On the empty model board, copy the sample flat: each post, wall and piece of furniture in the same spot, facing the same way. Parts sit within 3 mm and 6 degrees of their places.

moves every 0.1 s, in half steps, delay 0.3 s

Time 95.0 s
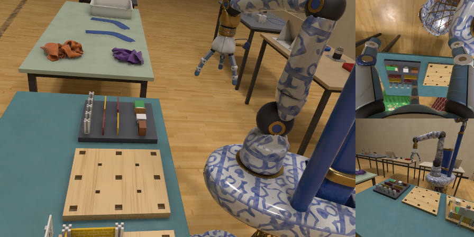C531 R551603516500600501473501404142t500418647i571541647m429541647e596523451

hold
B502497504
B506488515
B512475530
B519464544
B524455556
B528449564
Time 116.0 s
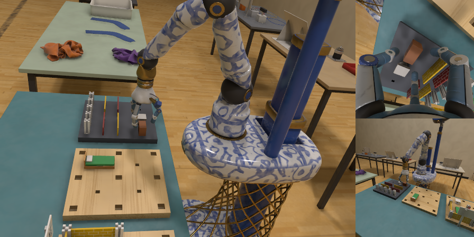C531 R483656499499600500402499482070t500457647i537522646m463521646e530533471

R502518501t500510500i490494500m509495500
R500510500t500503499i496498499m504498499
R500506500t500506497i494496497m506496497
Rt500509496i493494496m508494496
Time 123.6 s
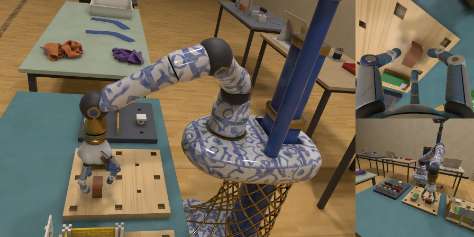C531 R458655414500600499402500483064t500459646i534520646m466520646e529559433

R526484600e520454533
R528492606
R529496608
R528496610502500501500
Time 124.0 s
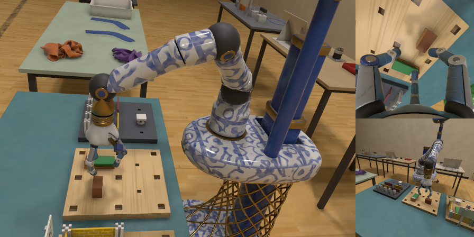C531 R462650430500600499402499483066t500459646i535521646m465520647e533549439

R528496610
R529496608e504472544
R528496610
R528496610
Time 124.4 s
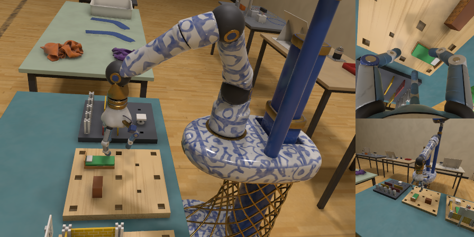C531 R468649452499600498402499482066t500459646i535521646m465520647e535540450

R526496609
R527498608
R529498608e496486542
R528498610e493490539
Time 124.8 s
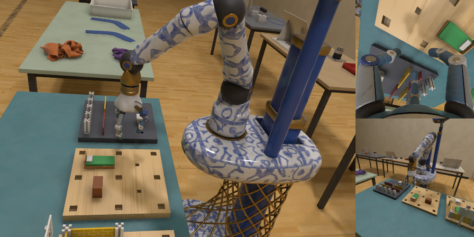C531 R474648475499600498402499482066t500459646i535521646m465520647e535535461

R529498608
R527502608
R527506603
R522518585
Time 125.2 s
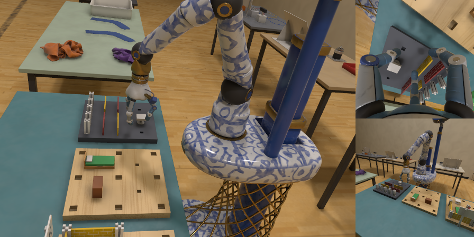C531 R480648498499600499402499482066t500459646i535521646m465520647e534532471

R517528563
R508532535
R504530515
R501520503
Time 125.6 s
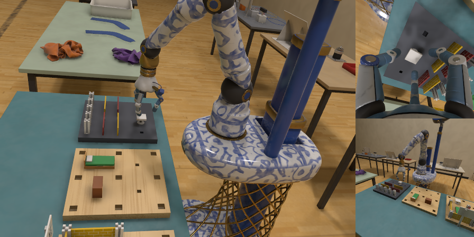C531 R485652516499600499402499482066t500459646i535521646m465520647e529532478

R500510500
R500504500
R500502500
hold
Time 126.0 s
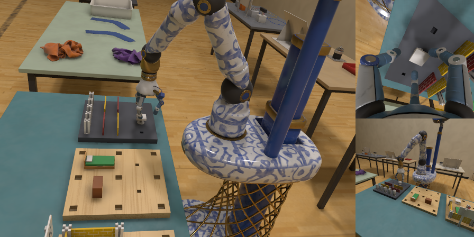C531 R485656518499600499402499482066t500459646i535521646m465520647e525534479

hold
R501504498t500503500i497498500m503498500
R501510498500502500500t500509500i492495500m508495500
R500516500t500511500i490494500m510494500
R502518501t500502500i499499500m502499500e485510495
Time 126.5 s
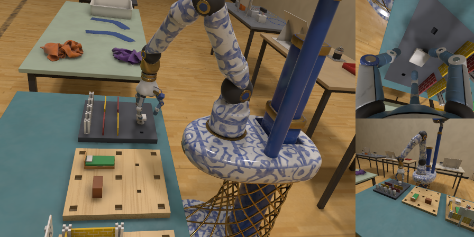C531 R485657517499600499402499482065t500459646i535520646m465520647e524535479

R502516501t500503499i494497498m506497498
R500512500t500501500i498499500m502499500
R500508500t500504500i497498500m504498500
R500504500t500503501i502501501m499501501
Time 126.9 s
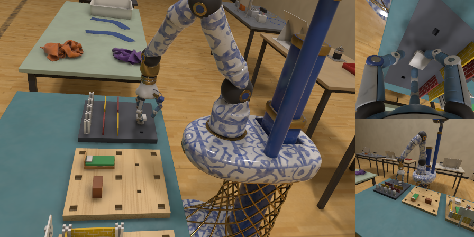C531 R485660518499600500401499483049t500467646i528516646m472516646e521537479

R500502500t500499501i499500500m501500500
Rt500501499i495498498m505498498
Rt500504498i491495497m509495497
hold
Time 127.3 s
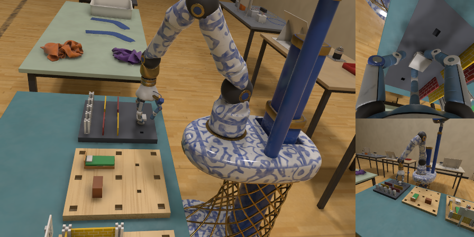C531 R485662517499600499401499483046t500470647i528515646m473515647e520537479

Rt500504499i491496498m509496498
hold
hold
Ri492498498
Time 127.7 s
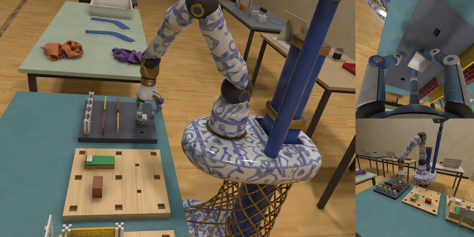C531 R485662517499600499401499483040t500474645i526513646m474512646e520537479

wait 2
R500494500
R500486500
R501474498
R500466491
R502464472m508499497
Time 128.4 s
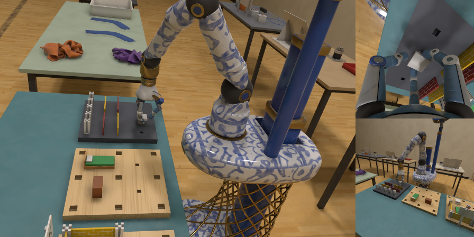C531 R485661517499600500401499483038t500475644i526512646m475511646e521536479

R501468450
R504476429
R504482416
R504488402
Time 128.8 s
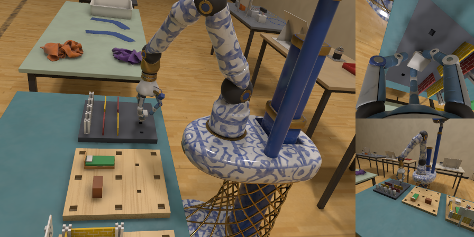C531 R486654514499600499401499483038t500475644i526512646m475511646e529532476

R505492394m508499498e543492465
R505494390e539496463
R505494390e538498467
R505494390499500502500e533500467
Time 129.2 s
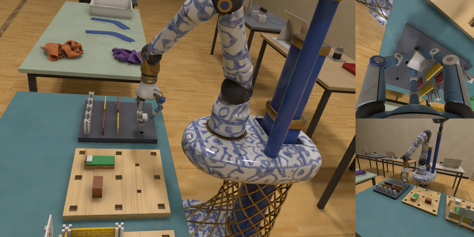C531 R486651495499600500401499483038t500475644i526512646m475511646e539530470

R505494390e530504465
R506500392e522510462
R505506401e514514460
R503518422e503516461
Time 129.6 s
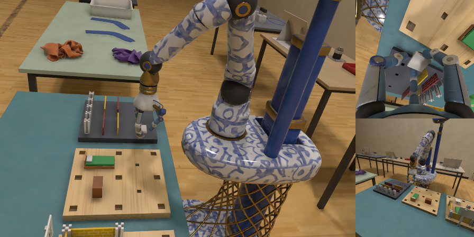C531 R488650472499600500401499483038t500475644i526512646m475511646e546530462

R503526446e494518466
R502528472
R501524489
R498516499
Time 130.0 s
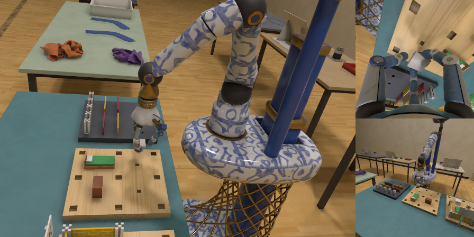C531 R489652453499600500401499483038t500475644i526512646m475511646e548534453

R499508502
R500502500
hold
R500500500
